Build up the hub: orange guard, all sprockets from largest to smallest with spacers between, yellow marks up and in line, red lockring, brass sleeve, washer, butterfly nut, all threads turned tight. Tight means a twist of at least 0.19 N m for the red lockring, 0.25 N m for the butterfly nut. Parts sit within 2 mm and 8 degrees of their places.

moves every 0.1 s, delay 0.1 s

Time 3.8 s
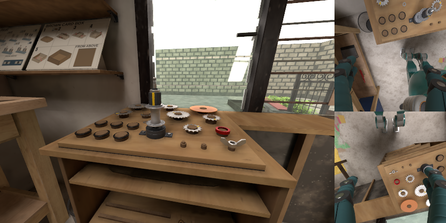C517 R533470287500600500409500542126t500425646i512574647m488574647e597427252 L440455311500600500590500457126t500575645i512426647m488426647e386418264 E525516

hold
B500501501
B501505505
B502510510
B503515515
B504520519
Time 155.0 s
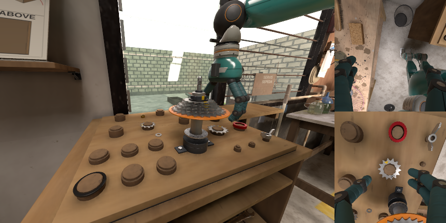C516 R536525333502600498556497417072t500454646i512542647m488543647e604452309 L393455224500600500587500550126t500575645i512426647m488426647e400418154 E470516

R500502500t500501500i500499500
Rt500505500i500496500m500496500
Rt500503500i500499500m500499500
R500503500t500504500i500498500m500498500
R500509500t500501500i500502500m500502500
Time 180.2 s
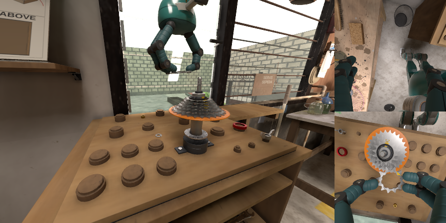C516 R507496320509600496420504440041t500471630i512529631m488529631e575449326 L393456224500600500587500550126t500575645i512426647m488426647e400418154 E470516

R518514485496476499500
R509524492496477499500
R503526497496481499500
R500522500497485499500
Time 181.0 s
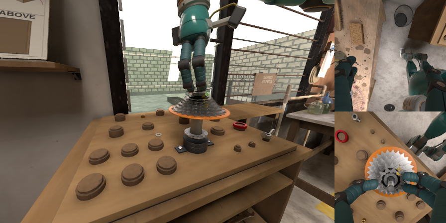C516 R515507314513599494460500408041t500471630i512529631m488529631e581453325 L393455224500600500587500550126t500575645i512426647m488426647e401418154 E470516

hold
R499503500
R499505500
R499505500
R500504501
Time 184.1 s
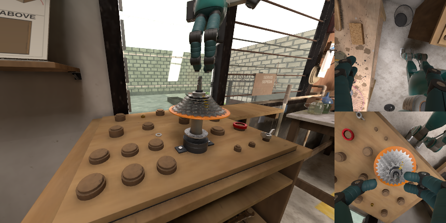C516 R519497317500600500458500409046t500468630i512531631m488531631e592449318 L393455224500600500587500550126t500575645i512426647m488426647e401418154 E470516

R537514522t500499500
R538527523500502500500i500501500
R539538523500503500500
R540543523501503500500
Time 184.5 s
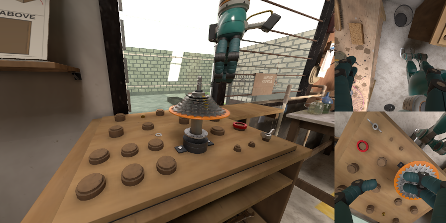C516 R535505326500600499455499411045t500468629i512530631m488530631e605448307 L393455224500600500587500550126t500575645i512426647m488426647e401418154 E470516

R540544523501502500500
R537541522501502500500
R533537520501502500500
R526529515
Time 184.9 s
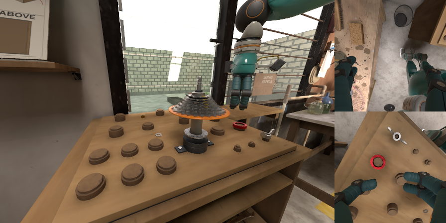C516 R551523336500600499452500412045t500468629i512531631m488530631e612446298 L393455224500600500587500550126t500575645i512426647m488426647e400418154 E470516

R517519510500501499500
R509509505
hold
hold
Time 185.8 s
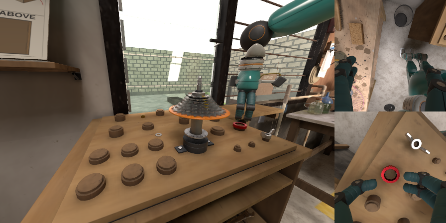C516 R558532340501600500451500413045t500468629i512531631m488530631e612446298 L393455224500600500587500550126t500575645i512426647m488426647e401418154 E470516

R500515500
R500513500
R500511499
hold
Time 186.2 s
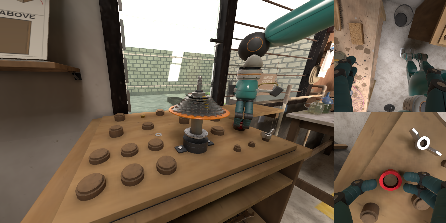C516 R558538340501600499451500413045t500468629i512531631m488530631e612448300 L393455224500600500587500550126t500575645i512426647m488426647e401418154 E470516

R500502500
hold
Rt500510500i500491500m500491500
Rt500502500i500499500m500499500
Rt500504499i500498499m500498499
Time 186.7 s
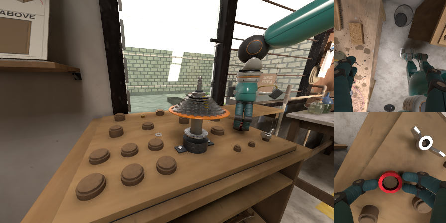C516 R558539340501600500451500413037t500473630i512527631m488526631e611449300 L393455224500600500587500550126t500575645i512426647m488426647e401418154 E470516

Rt500498500i500499500m500495500
Ri500499500m500495500
Rm500495500
Rt500502499i500499499m500501499
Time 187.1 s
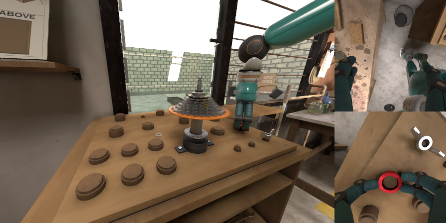C516 R558539340501600500451500413037t500471630i512526631m488524631e611449300 L393455224500600500587500550126t500575645i512426647m488426647e401418154 E470516

Rt500504499i500498499m500501499
hold
Ri500498500m500498500
Rm500497499
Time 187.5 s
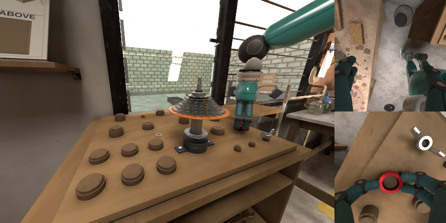C516 R558539340501600500451500413035t500473629i512526630m488525630e611449300 L393455224500600500587500550126t500575645i512426647m488426647e401418154 E470516

R500498500t500503499i500497499
R500495500m500497499
R500492500t500504499i500497499
R500491500m500496499
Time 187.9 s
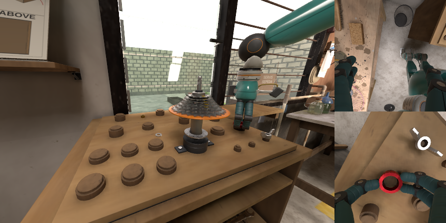C516 R558538340501600500451500413034t500474629i512525630m488524630e612449300 L393455224500600500587500550126t500575645i512426647m488426647e401418154 E470516

R500490500
R500490500i500497499
R500492500
Rt500504498
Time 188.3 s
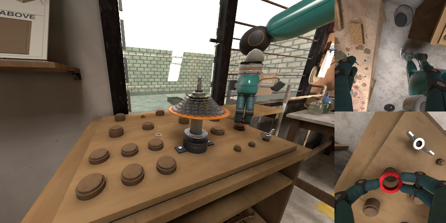C516 R558534340501600500451500413034t500474629i512525630m488524630e612447298 L393455224500600500587500550126t500575645i512426647m488426647e401418154 E470516

Ri500496499
Rt500505498m500496499
hold
R500499500
R496496498500496500500
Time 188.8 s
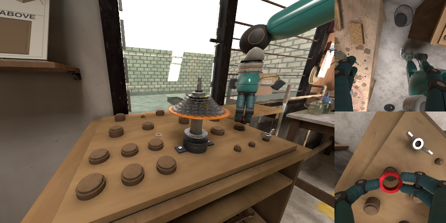C516 R558533340501600500451500413033t500474629i512525630m488524630e612447298 L393455224500600500587500550126t500575645i512426647m488426647e401418154 E470516

R490490494500489500500
R482482489500478500500m500495499
R473473484500467500500
R466465480501459500500
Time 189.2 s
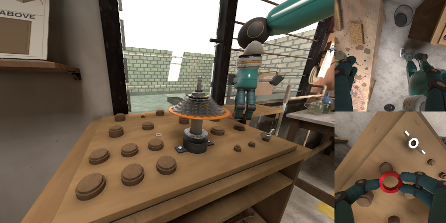C516 R553529337501600500467500406033t500474629i512525630m488524631e612447298 L393455224500600500587500550126t500575645i512426647m488426647e401418154 E470516

R462462477501454500500
R460461476500452499500
R460461477499452499500e479501524
R461460477499452499500e473498526
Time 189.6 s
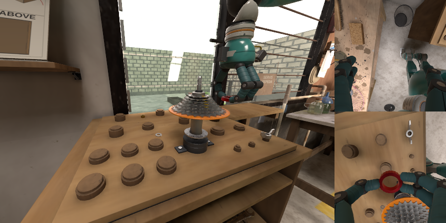C516 R538513328501600502532501405033t500474629i512525630m488524631e608448304 L393455224500600500587500550126t500575645i512426647m488426647e401418154 E470516

R459458475500450499500e467498529
R462463477500455499500
R469470482499463500500
R477482486499472500500
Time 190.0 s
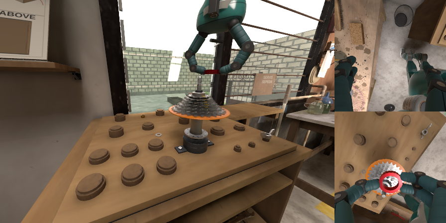C516 R522497318501600502585500447033t500474629i512525630m488524631e595448316 L393455224500600500587500550126t500575645i512426647m488426647e401418154 E470516

R485496491500482500500
R492513495500490500500
R497528498
R500533500
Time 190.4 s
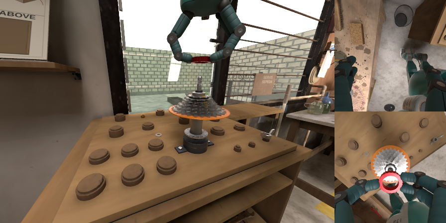C516 R514494314501600502597499476033t500474629i512525630m488524631e587448321 L393455224500600500587500550126t500575645i512426647m488426647e401418154 E470516

R501528500
R501518500
R500507500
hold
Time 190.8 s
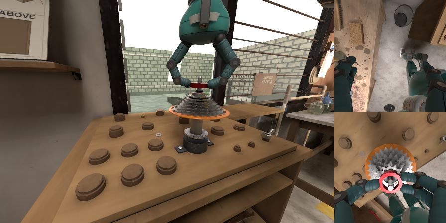C516 R514506313501600502597500476033t500474629i512525630m488524631e587453321 L393455224500600500587500550126t500575645i512426647m488426647e401418154 E470516

R500500500
hold
R500501500
R500504500499500500500
R500506500
R500506500499500500500
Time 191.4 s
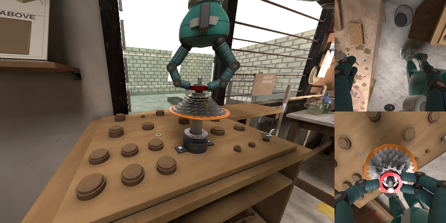C516 R514506313501600502597500476033t500474629i512525630m488524631e588453322 L393455224500600500587500550126t500575645i512426647m488426647e401418154 E470516

R500505500
hold
R500500500
hold
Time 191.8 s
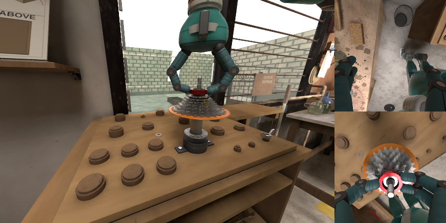C516 R514509313501600501597499476033t500474629i512525630m488524631e588454322 L393455224500600500587500550126t500575645i512426647m488426647e401418154 E470516

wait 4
R500500500500504500500
R500500500500523500500t500506498i500495498m500494497
R500500500500544501500
R500500500500555501500
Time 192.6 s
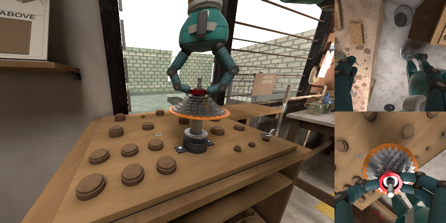C516 R514509313501600501593499463033t500474629i512524630m488523631e588454322 L393455224500600500587500550126t500575645i512426647m488426647e401418154 E470516

R500500500500557500500i500495499
R500500500500557500500e501496499
R500500500500557500500
R500500500500557500500
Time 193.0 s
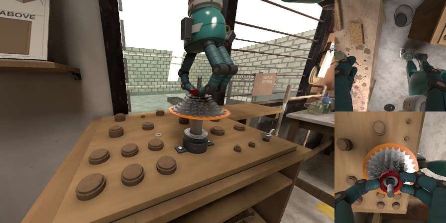C516 R514509313501600500535500407033t500474629i512524630m488523630e588453321 L393455224500600500587500550126t500575645i512426647m488426647e401418154 E470516

R500500500500557500500
R500500500500557500500e501496499
R500500500499557500500
R500500500499557500500
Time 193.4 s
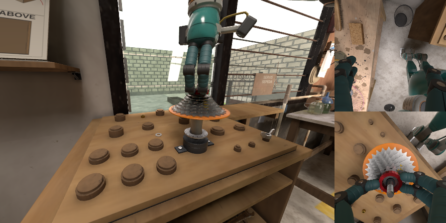C516 R514509314501600500454501411033t500474629i512524630m488523630e588452321 L393455224500600500587500550126t500575645i512426647m488426647e401418154 E470516

R501501500500558500500
R501500500500557500500e502494497
R500500500500557500500
R500500500500556500500
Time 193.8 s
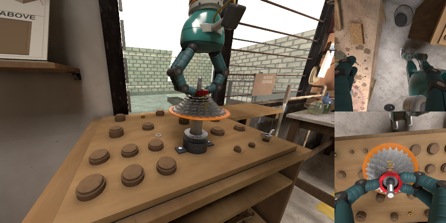C516 R515509314500600499406500466033t500474629i512524630m488523630e589451320 L393456224500600500587500550126t500575645i512426647m488426647e401418154 E470516

R500501499500557500500
R500501499500557500500
R500500500500557500500
R500500500500557500500e501494498
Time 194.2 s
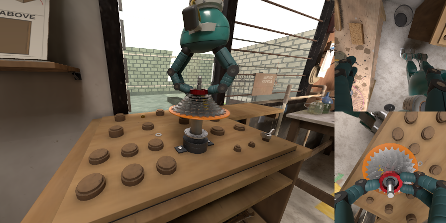C516 R514509313500600500417500556033t500474629i512524630m488523630e589450320 L393455224500600500587500550126t500575645i512426647m488426647e401418154 E470516

R500501500500557500500
R500500499500557500500
R500500499500557500500
R500501500500557500500
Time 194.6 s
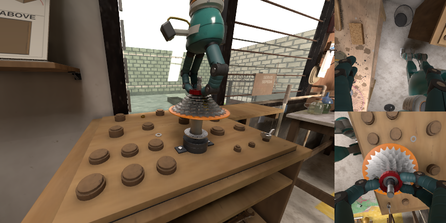C516 R515509313500600500488500599033t500474629i512524630m488523630e589448320 L393455224500600500587500550126t500575645i512426647m488426647e401418154 E470516

R499501500500557500500
R499500500500557500500
R500500500500554500500t500505499i500496499m500496499e501496499
R500501500500535500500t500502500i500499500m500499500
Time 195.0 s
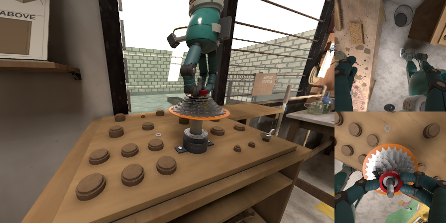C516 R514509313500600500566500575033t500474629i512524630m488523630e588448320 L393455224500600500587500550126t500575645i512426647m488426647e401418154 E470516

R500501500500511500500t500499500i500501500m500501500
R500501500500480500500t500498500i500502500m500502500
R500501500500455500500t500497500i500503500m500502500
R500500500500443500500i500502500
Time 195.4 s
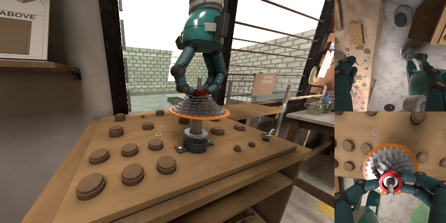C516 R514509313500600500578500562036t500473630i512526630m488525631e589447319 L393455224500600500587500550126t500575645i512426647m488426647e401418154 E470516

R500500500500441500500e501501500
R500500500500442500500m500502500
R501500500500442500500
R501500500500442500500
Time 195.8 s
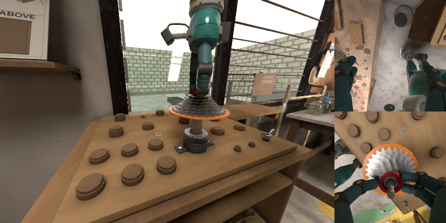C516 R514509313500600500516500599039t500471630i512527630m488526631e589448320 L393455224500600500587500550126t500575645i512426647m488426647e401418154 E470516

R500500500500442500500e499499500
R500500500500442500500
R500499501500442500500
R500500501500442500500
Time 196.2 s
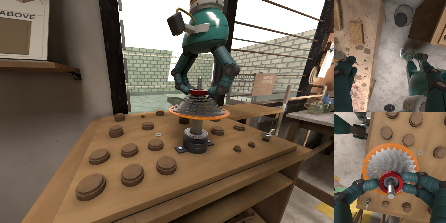C516 R515509313500600500427500569040t500470630i512527630m488528631e589449320 L393455224500600500587500550126t500575645i512426647m488426647e401418154 E470516

R500500500500442500500
R500500500500442500500
R500500500500442500500e499502501
R499500501500442500500
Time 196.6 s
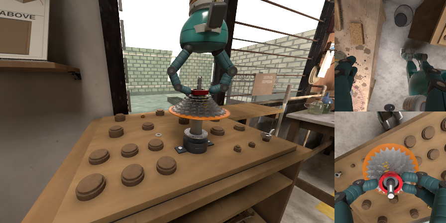C516 R515509313500600499400500490040t500470630i512527630m488528631e589451320 L393456224500600500587500550126t500575645i512426647m488426647e401418154 E470516

R499500501500442500500
R500500500500441500500e500502501
R500500500500442500500
R499500500501442500500
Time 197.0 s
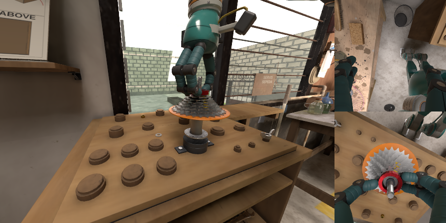C516 R515509314501600499443500418040t500470630i512527630m488528631e588452321 L393456224500600500587500550126t500575645i512426647m488426647e401418154 E470516

R500501500501442500500e501501500
R500500500500442500500
R500499499500442500500
R499500499500442500500
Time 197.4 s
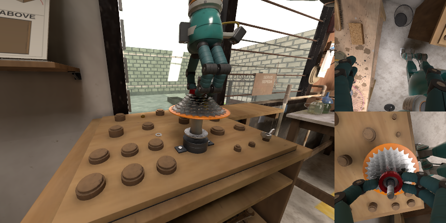C516 R514509314501600500525500403040t500470630i512527630m488528631e588453321 L393455224500600500587500550126t500575645i512426647m488426647e401418154 E470516

R500501500500442500500e500501500
R500500500500442500500
R500499500500446500500t500505500i500496500m500496500
R500500500500464500500t500506500i500495500m500495500
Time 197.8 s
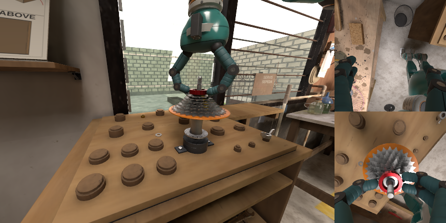C516 R514509313500600501589500455040t500470630i512527630m488528631e588454321 L393455224500600500587500550126t500575645i512426647m488426647e401418154 E470516

R500500500500485500500i500495500m500495500
Rt500500499i500499500m500499500
Rt500502498i500498499m500498499
Rt500505497i500496498m500496498
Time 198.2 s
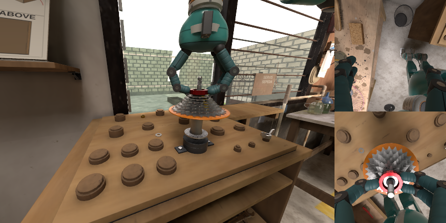C516 R514509313500600501599500487035t500473630i512525631m488525631e588455322 L393455224500600500587500550126t500575645i512426647m488426647e401418154 E470516

Rt500507498i500495498m500495498
R500500500500504500500t500507498i500494498m500494498
R500500500500524500500
R500500500500546500500
R500500500500556500500e501496499
